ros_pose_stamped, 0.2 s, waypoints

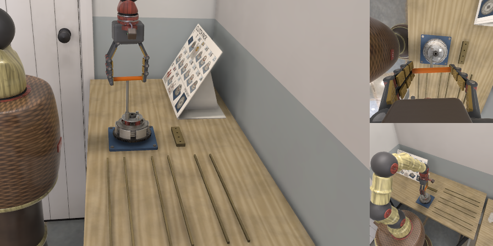R 417 48 1051, -1 0 -100, 97 22 0, 93. Base. Camera 469 -1273 1544, 10 89 -44, 100 -8 6
pose: {position: {x: 0.4171, y: 0.0478, z: 1.0512}, orientation: {x: -0.623, y: -0.782, z: 0.000, w: 0.004}}
gripper: {position: 0.0927}
base: {forward: 0.0000, left: 0.0000, turn_left: 0.000}

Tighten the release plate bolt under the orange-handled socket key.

pose: {position: {x: 0.4172, y: 0.0479, z: 1.0509}, orientation: {x: -0.753, y: -0.659, z: 0.000, w: 0.004}}
gripper: {position: 0.0843}
base: {forward: 0.0001, left: -0.0001, turn_left: 0.000}
